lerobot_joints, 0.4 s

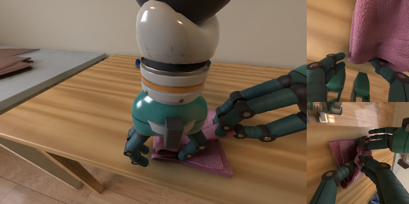R joints 87 73 -98 130 91 -23 -25, 334 -70 80, 1 67 -74, -1 74 67, 0, tips 0 -9 146, 12 5 148, -12 6 147. L joints 109 32 -109 124 -101 56 38, 288 26 24, 0 -1 -100, 24 -97 1, 56, tips 0 37 146, 12 -36 147, -12 -36 146. Torso joints 468. Base. Head 14 39. Camera 190 22 229, 75 19 -63, 25 -97 0
{"right_j1.pos": 86.9, "right_j2.pos": 73.0, "right_j3.pos": -98.3, "right_j4.pos": 130.2, "right_j5.pos": 91.1, "right_j6.pos": -22.6, "right_j7.pos": -24.6, "right_grip.pos": 0, "right_thumb_x.pos": 0.0, "right_thumb_y.pos": -8.6, "right_thumb_z.pos": 146.4, "right_index_x.pos": 11.5, "right_index_y.pos": 5.3, "right_index_z.pos": 147.9, "right_middle_x.pos": -11.5, "right_middle_y.pos": 5.9, "right_middle_z.pos": 147.3, "left_j1.pos": 109.2, "left_j2.pos": 32.4, "left_j3.pos": -109.2, "left_j4.pos": 123.6, "left_j5.pos": -100.7, "left_j6.pos": 55.7, "left_j7.pos": 38.3, "left_grip.pos": 44, "left_thumb_x.pos": 0.0, "left_thumb_y.pos": 37.5, "left_thumb_z.pos": 145.8, "left_index_x.pos": 11.5, "left_index_y.pos": -35.7, "left_index_z.pos": 146.6, "left_middle_x.pos": -11.5, "left_middle_y.pos": -35.8, "left_middle_z.pos": 146.4, "t1.pos": 468.4, "forward.pos": 0.0, "left.pos": 0.0, "turn_left.pos": 0.0, "pan.pos": 14.3, "tilt.pos": 39.0}

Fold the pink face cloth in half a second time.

{"right_j1.pos": 86.6, "right_j2.pos": 72.8, "right_j3.pos": -98.4, "right_j4.pos": 130.0, "right_j5.pos": 91.3, "right_j6.pos": -22.5, "right_j7.pos": -24.9, "right_grip.pos": 0, "right_thumb_x.pos": 0.0, "right_thumb_y.pos": 3.7, "right_thumb_z.pos": 140.9, "right_index_x.pos": 11.5, "right_index_y.pos": -5.0, "right_index_z.pos": 143.5, "right_middle_x.pos": -11.5, "right_middle_y.pos": -3.6, "right_middle_z.pos": 143.0, "left_j1.pos": 111.3, "left_j2.pos": 28.5, "left_j3.pos": -109.7, "left_j4.pos": 118.8, "left_j5.pos": -93.6, "left_j6.pos": 58.7, "left_j7.pos": 22.8, "left_grip.pos": 44, "left_thumb_x.pos": 0.0, "left_thumb_y.pos": 36.9, "left_thumb_z.pos": 146.0, "left_index_x.pos": 11.5, "left_index_y.pos": -36.3, "left_index_z.pos": 146.6, "left_middle_x.pos": -11.5, "left_middle_y.pos": -36.2, "left_middle_z.pos": 146.4, "t1.pos": 469.3, "forward.pos": -0.1, "left.pos": 0.0, "turn_left.pos": 0.0, "pan.pos": 14.2, "tilt.pos": 39.0}
